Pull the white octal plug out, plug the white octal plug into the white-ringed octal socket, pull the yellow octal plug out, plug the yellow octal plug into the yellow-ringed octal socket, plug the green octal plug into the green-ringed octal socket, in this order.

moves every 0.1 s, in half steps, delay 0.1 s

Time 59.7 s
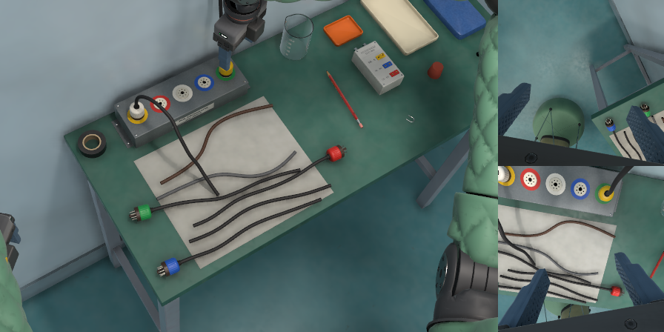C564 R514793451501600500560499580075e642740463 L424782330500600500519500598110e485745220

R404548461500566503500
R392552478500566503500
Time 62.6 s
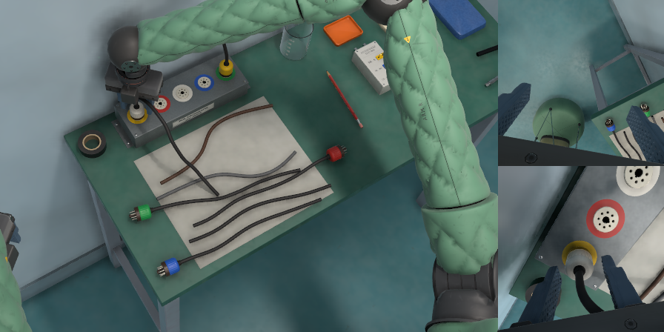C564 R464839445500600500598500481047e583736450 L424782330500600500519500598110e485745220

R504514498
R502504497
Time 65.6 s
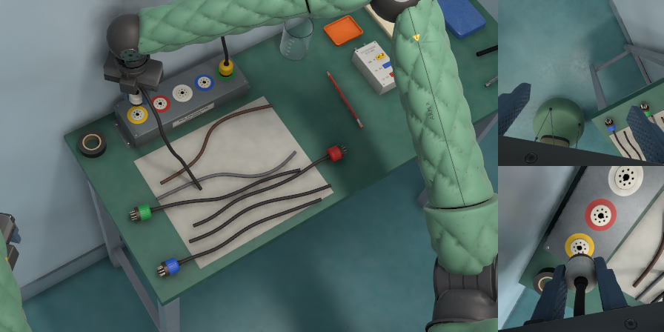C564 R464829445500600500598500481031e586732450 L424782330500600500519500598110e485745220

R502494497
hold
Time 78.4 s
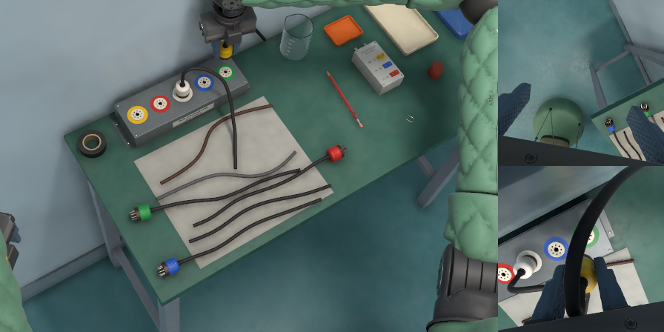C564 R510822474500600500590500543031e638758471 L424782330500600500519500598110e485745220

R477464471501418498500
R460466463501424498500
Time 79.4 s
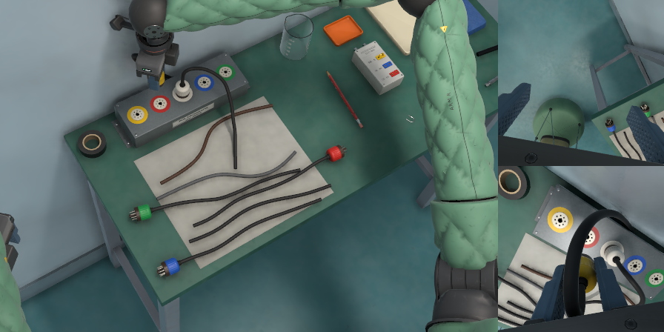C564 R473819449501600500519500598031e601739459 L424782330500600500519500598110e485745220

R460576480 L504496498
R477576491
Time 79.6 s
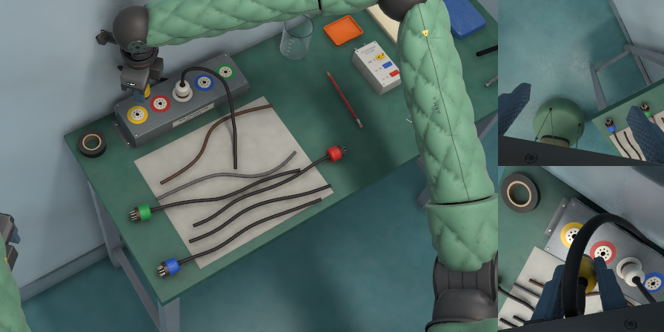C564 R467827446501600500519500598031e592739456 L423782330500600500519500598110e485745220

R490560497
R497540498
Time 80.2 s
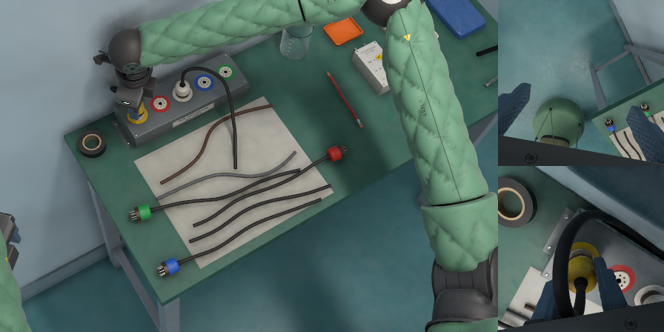C564 R464841445500600500520500598031e585744456 L424782330500600500519500598110e485745220

R501504498
R502502497
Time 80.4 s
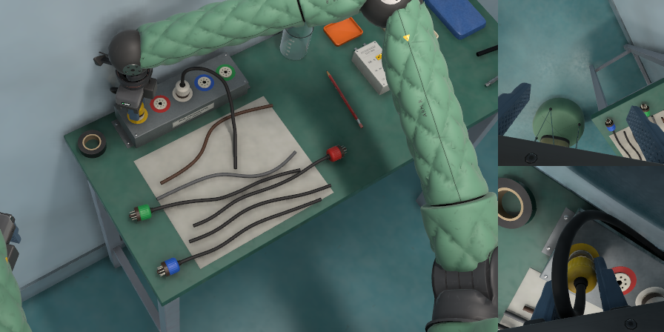C564 R464842445500600500520500598031e585744456 L424782330500600500519500598110e485745220

R502500497500500500500
hold
hold
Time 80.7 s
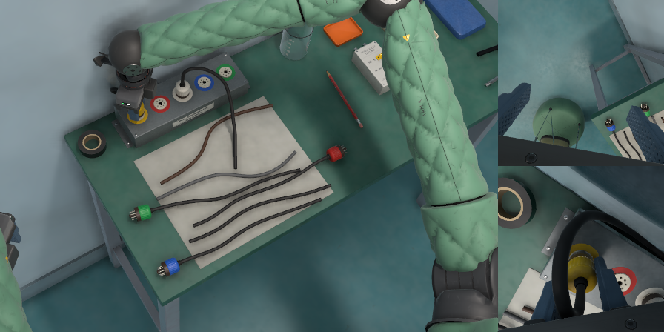C564 R464842445500600500519500598031e585745456 L424782330500600500519500598110e485745220

R502506497
R504512498
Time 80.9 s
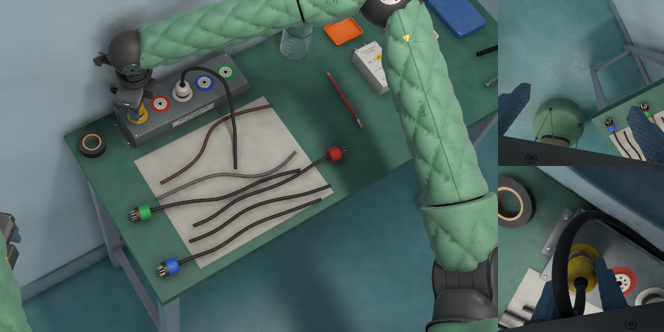C564 R464842445500600500519500598031e585745456 L424782330500600500519500598110e485745220

R504516498
R504518498
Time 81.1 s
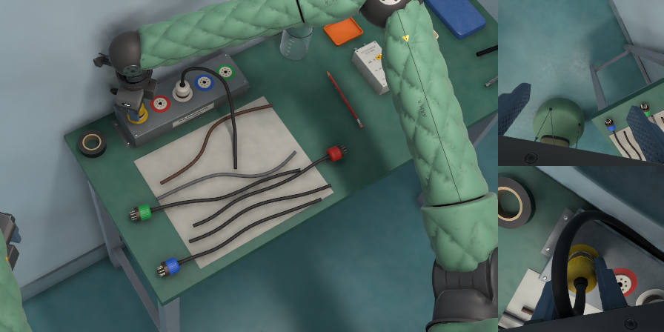C564 R464843445500600500519500598031e585745456 L424782330500600500519500598110e485745220

R502522497
R502526497
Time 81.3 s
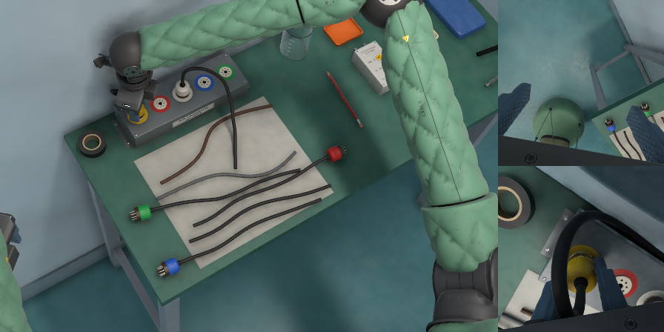C564 R464843445499600500519500598031e584745456 L424781330500600500519500598110e485745220

hold
R504522498
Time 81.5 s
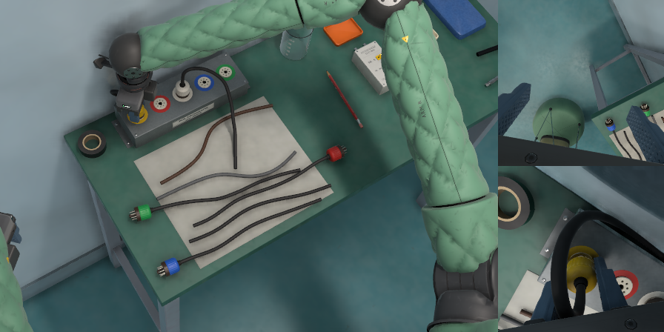C564 R464844445500600500519500598031e584745456 L424781330500600500519500598110e485745220

hold
hold
R504506498
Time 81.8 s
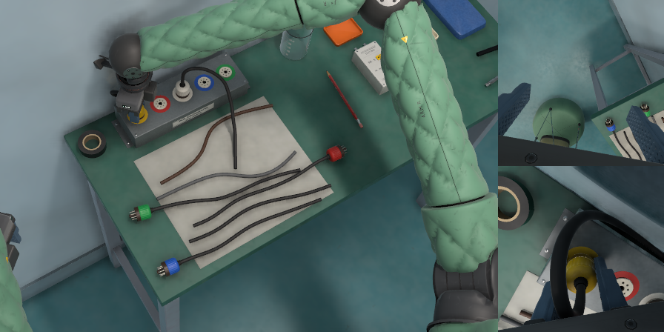C564 R464844445500600500519500598031e584746456 L424782330500600500519500598110e485745220

R504496498
R504494498
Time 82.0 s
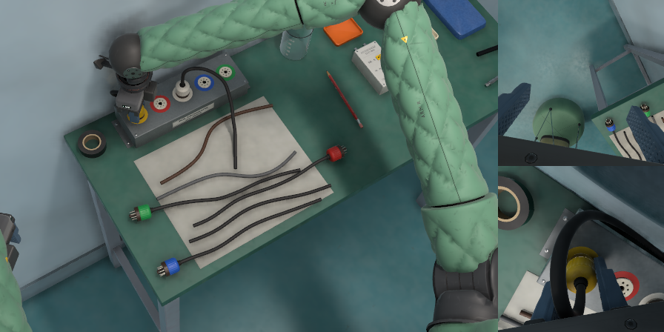C564 R464844445500600500519500598031e584746456 L424782330500600500519500598110e485745220

R502492497
hold
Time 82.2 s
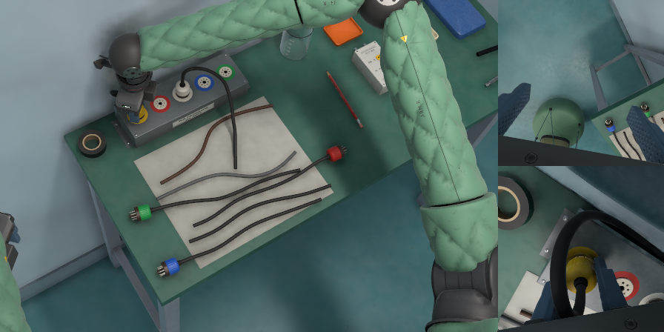C564 R464844445500600500519500598031e584746456 L423782330500600500519500598110e485745220

hold
hold
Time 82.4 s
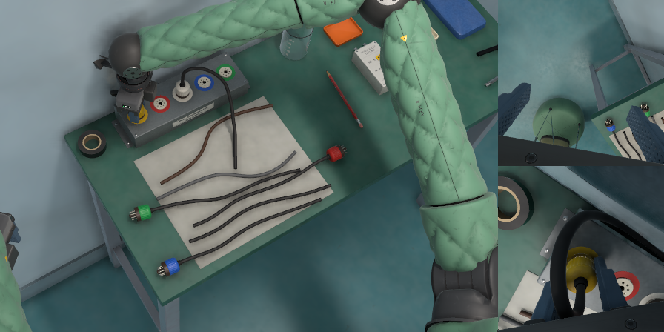C564 R464844445500600500519500598031e584745456 L424782330500600500519500598110e485745220

R502492497500500500516
hold
hold
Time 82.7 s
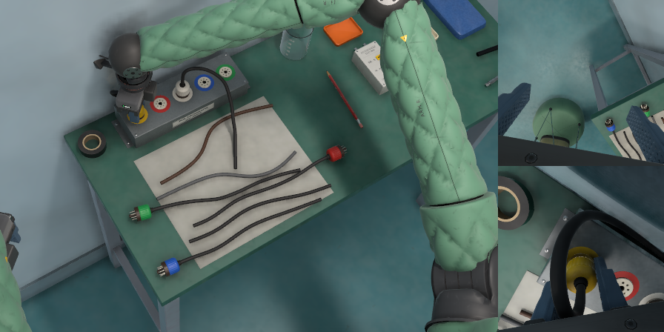C564 R464844445500600500519500598032e584745456 L424782330500600500519500598110e485745220

R504496498
R504496498
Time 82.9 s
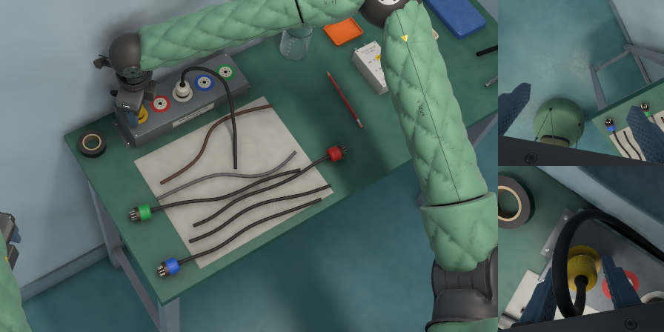C564 R464843445500600500519500598047e585745456 L424781330500600500519500598110e485745220

R508486496500502500500
R516472492497506500500
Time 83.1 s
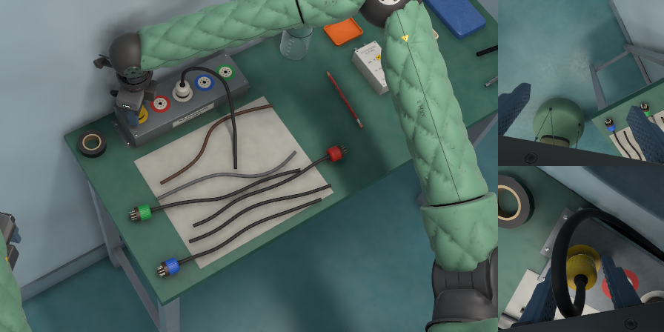C564 R464843445500600500519500598047e585745457 L424782330500600500519500598110e485745220

R529456481490514503500
R539444467484526505500
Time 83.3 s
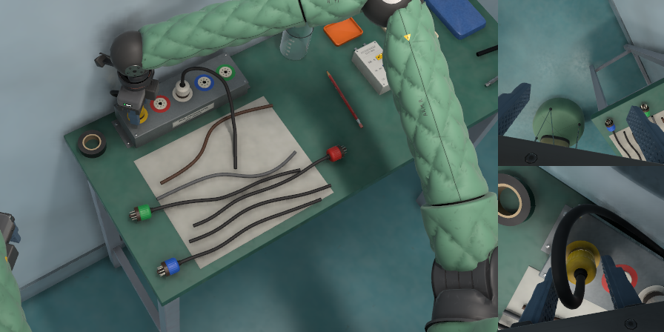C564 R466841445500600499521501598047e587744457 L424782330500600500519500598110e485745220

R545444446475540507500
R541450428466554509500
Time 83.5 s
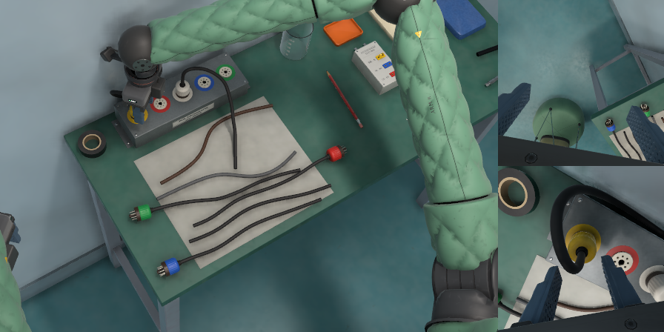C564 R469836442498600493529507595047e593744459 L424782330500600500519500598110e485745220

R533468412460562510500
R522484399456566509500
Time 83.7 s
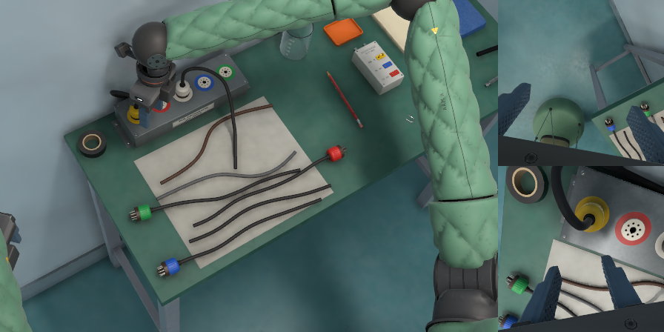C564 R474831434492598483546519587047e601745462 L424781330500600500519500598110e485745220

R514494394456566512500
R510498393456566512500
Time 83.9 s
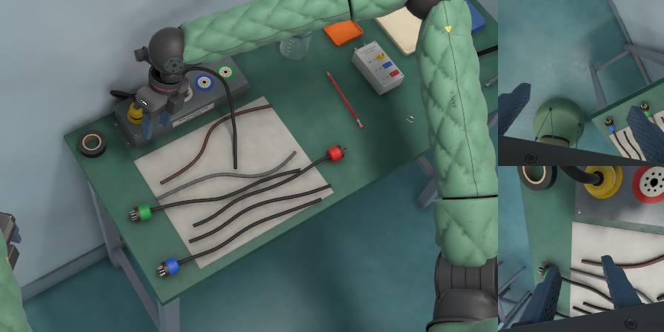C564 R476829424482594471564533569047e607748465 L424781330500600500519500598110e485745220

R511498391456566512500
R508498394456566512500
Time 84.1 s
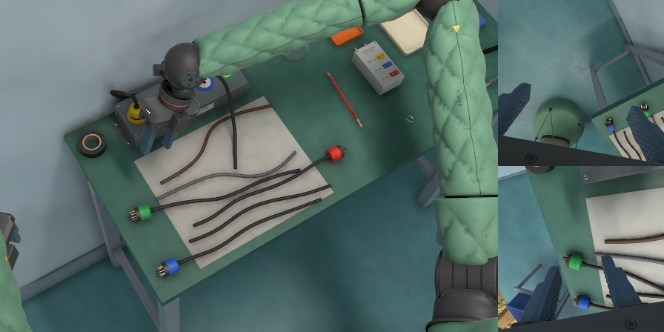C564 R477829413470588462576546546047e613750466 L424782330500600500519500598110e485745220

R506502405456564512500
R501506418459560512500
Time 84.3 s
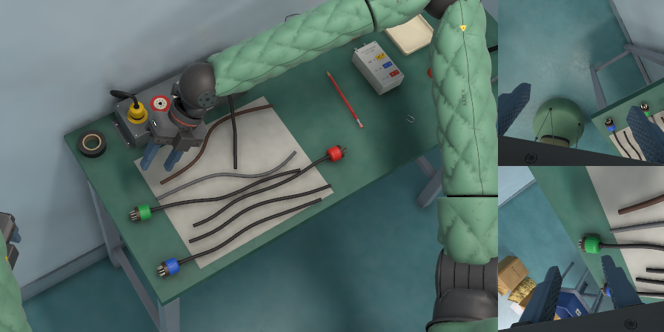C564 R478829402457580458582554519047e616749467 L424782330500600500519500598110e485745220

R497508443468550509500
R495510466475540507500
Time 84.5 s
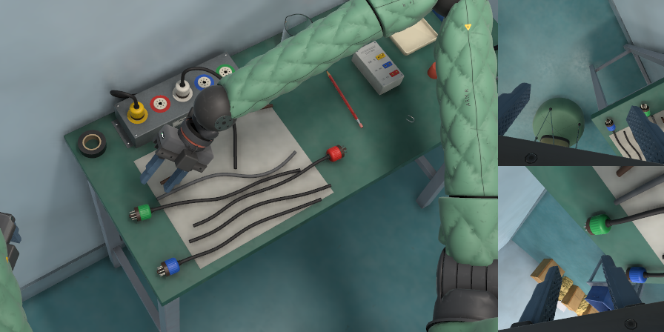C564 R478830394444571458581558492047e616742463 L424781330500600500519500598110e485745220

R495512479478534506500 L501498496
R495514484478532506500
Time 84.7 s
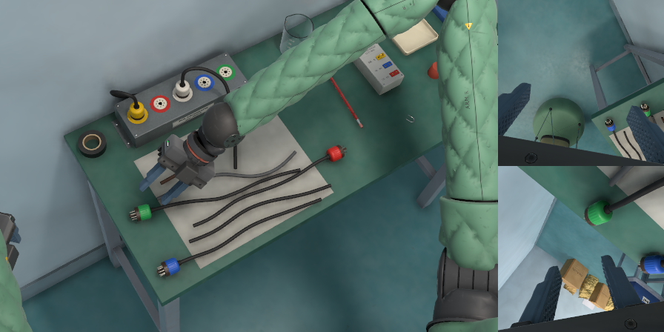C564 R477831390436566460577558474047e612729456 L424782330500600500519500598110e485745220

R490520487474540508500e407426414
R481530496466554509500e386448416
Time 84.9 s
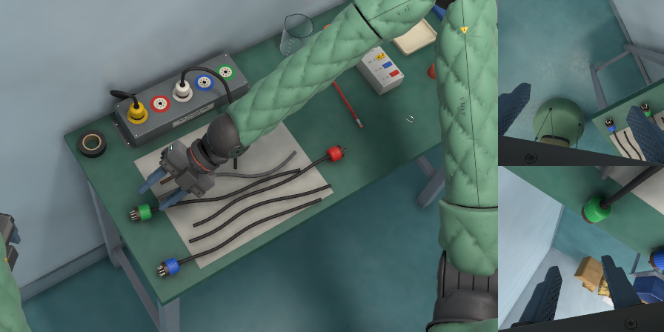C564 R476833388430562463572557461047e605718446 L424782330500600500519500598110e485745220

R478536503464558511500e392490448
R479534505467554511500e414528489
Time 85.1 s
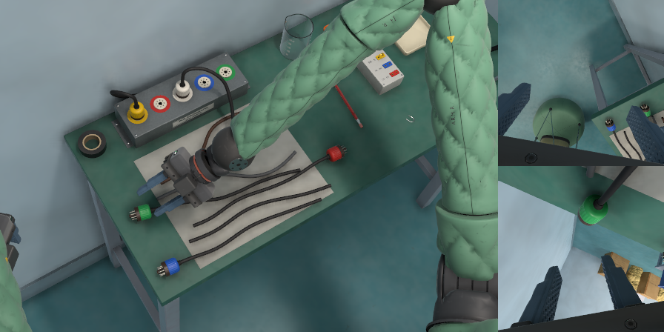C564 R474836388422555470560553441047e595711436 L424782330500600500519500598110e485745220

R486528505474544508500e443552520
R492518504481532506500e459548525 L504494501
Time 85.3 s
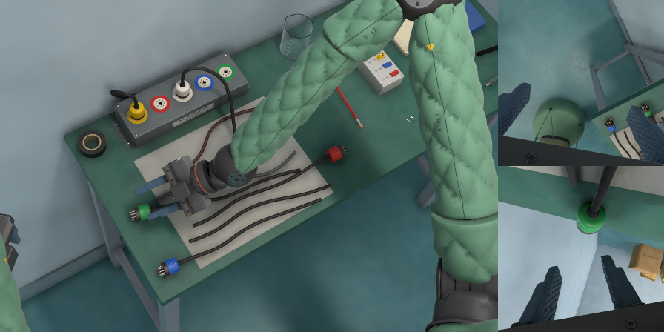C564 R472840388415549480545547424047e588712434 L423782330500600500519500598110e485745220

R497508500489518504500
hold
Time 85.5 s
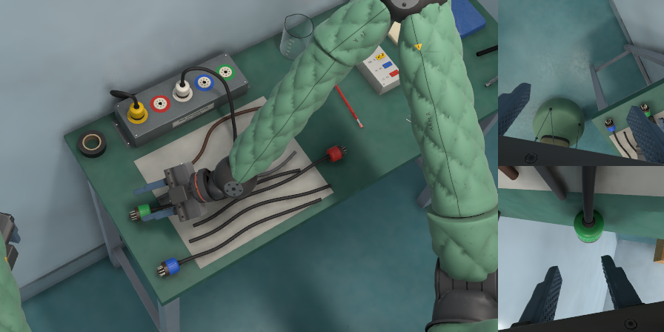C564 R470843389412546487534541415047e585717437 L424782331500600500519500598110e485745220

hold
hold
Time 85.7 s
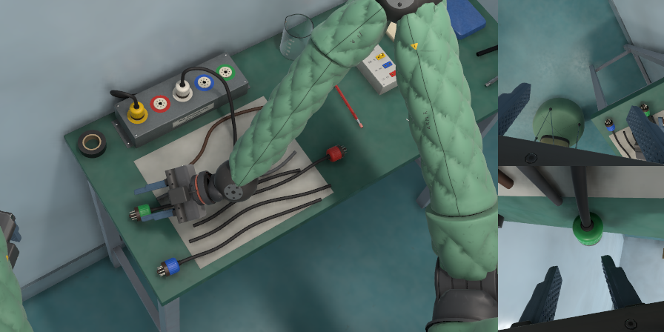C564 R470844389411545489531540414047e583718437 L424781331500600500519500598110e485745220

L502498497
hold
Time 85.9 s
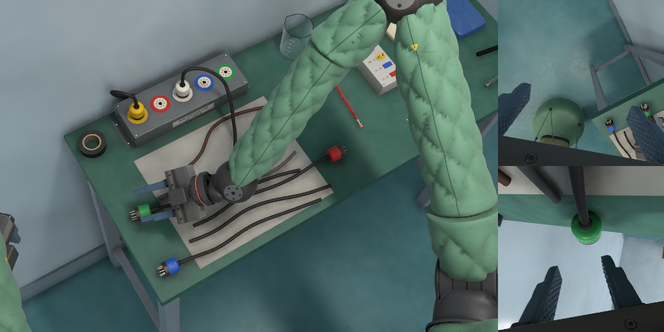C564 R470844389411545489531540414047e583717437 L424781330500600500519500598110e485745220

hold
R500496500
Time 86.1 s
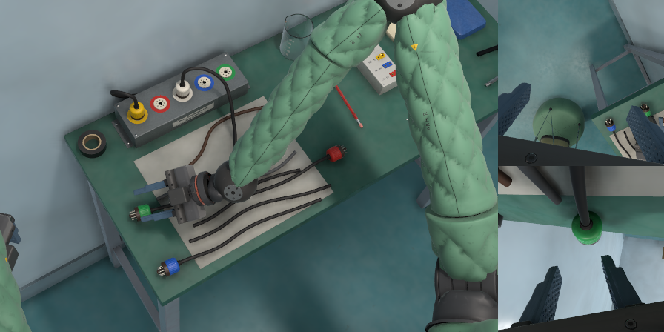C564 R470844389411545489531540414047e583718437 L424782330500600500519500598110e485745220

hold
hold
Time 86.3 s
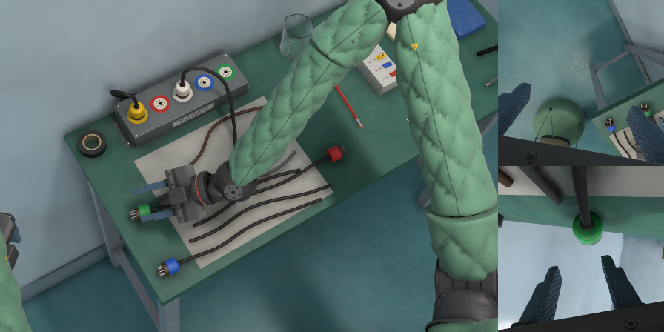C564 R470844390411545489531540414047e584718437 L424782330500600500519500598110e485745220

hold
R504504495500500500490
R505512494
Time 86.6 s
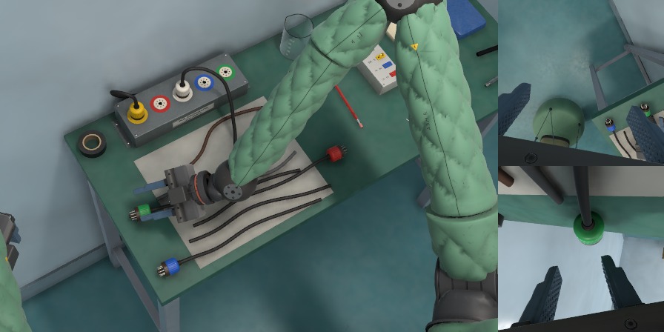C564 R470844390411545489531540414047e584718437 L424782330500600500519500598110e485745220

R504524491
R504530491501498498500
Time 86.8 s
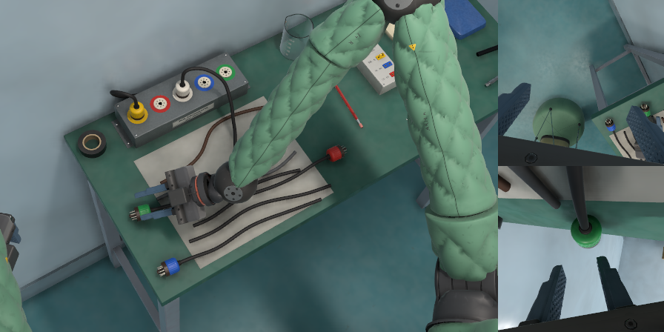C564 R470845389411545489531540414037e582719438 L424782330500600500519500598110e485745220

R504532495
R500526503
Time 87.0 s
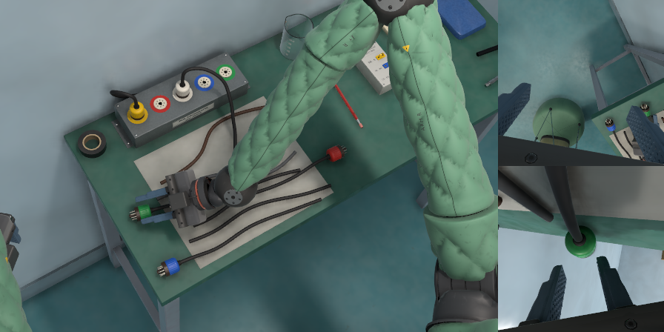C564 R471849388412545488532540414037e580721438 L424782330500600500519500598110e485745220

R499518504
R499508502
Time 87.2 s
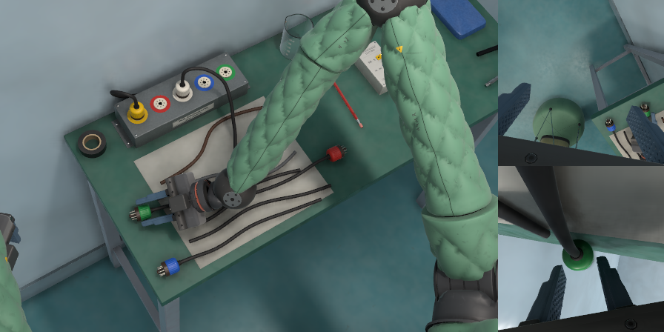C564 R470852389412545488532540414037e578724440 L424782330500600500519500598110e485745220

R501502498 L502496497
hold
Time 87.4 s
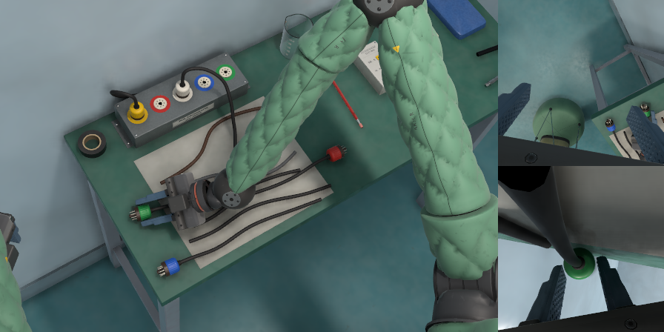C564 R470854389412545488532540414037e578725440 L424782330500600500519500598110e485745220

hold
hold
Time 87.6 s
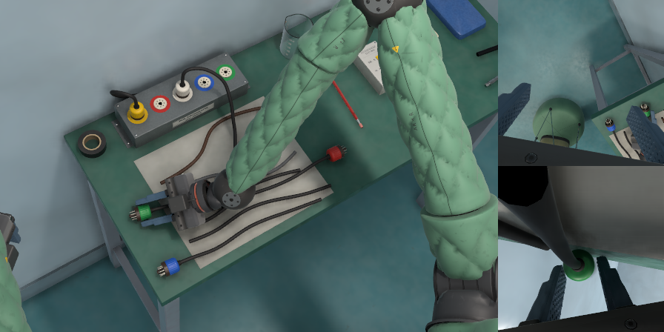C564 R470854389412545488532540414037e577725441 L424782330500600500519500598110e485745220

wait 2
R501496496
hold
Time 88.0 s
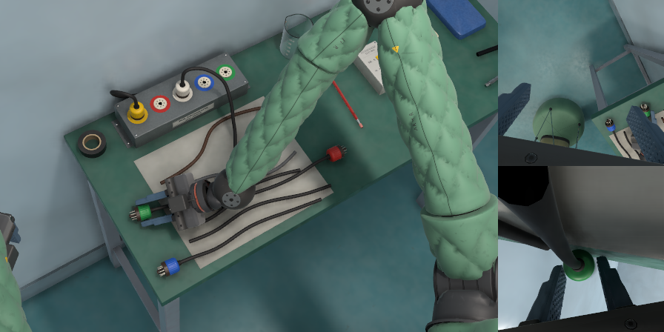C564 R470854389412545488532540414037e577725441 L424782330500600500519500598110e485745220

hold
hold
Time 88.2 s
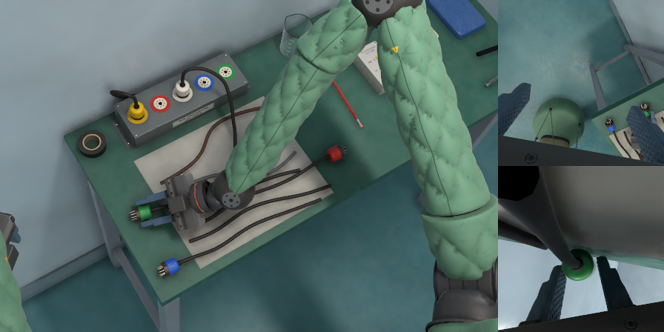C564 R470854389412545488532540414037e577725440 L424782330500600500519500598110e485745220

R501496498500500500464
hold
hold
